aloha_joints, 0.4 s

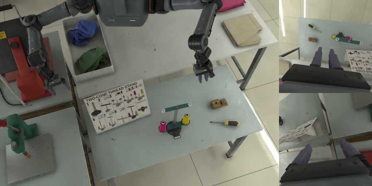R joints 59 71 -61 99 -75 1 -80, 484 -388 343, 17 28 -94, 27 -94 -23, 94. L joints 143 54 -142 91 -84 18 -49, 497 488 543, 9 14 -99, 28 -95 -12, 25. Torso joints 547. Base. Camera 1384 242 1899, -50 -7 -86, -6 100 -4
[2.491, 0.938, -2.470, 1.587, -1.461, 0.321, -0.852, 0.27, 1.031, 1.240, -1.056, 1.721, -1.317, 0.024, -1.400, 1.00, 0.547, 0.000, 0.000, 0.000]

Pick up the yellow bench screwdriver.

[2.492, 0.939, -2.471, 1.586, -1.462, 0.320, -0.855, 0.27, 1.030, 1.240, -1.057, 1.724, -1.316, 0.023, -1.397, 1.00, 0.547, -0.020, 0.038, -0.075]
